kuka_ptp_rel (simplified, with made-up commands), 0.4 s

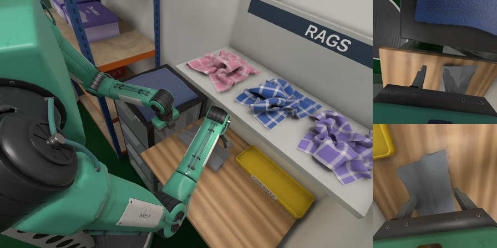R joints 25 6 -33 87 18 -102 -68, 570 -86 858, 4 0 -100, -98 -19 -3, 90. L joints 20 19 -55 111 18 -103 -21, 439 60 878, 17 4 -98, 97 19 18, 40. Torso joints 791. Base. Camera 188 -430 1575, 38 54 -76, 87 -48 9

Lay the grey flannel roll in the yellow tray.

R: PTP_REL {A1 -0.50, A2 -0.69, A3 -0.48, A4 0.40, A5 0.22, A6 -1.50, A7 0.86}
R: GRIP(89.9)
L: PTP_REL {A1 -1.70, A2 0.22, A3 -1.13, A4 2.94, A5 -1.01, A6 -1.53, A7 1.68}
L: GRIP(39.9)
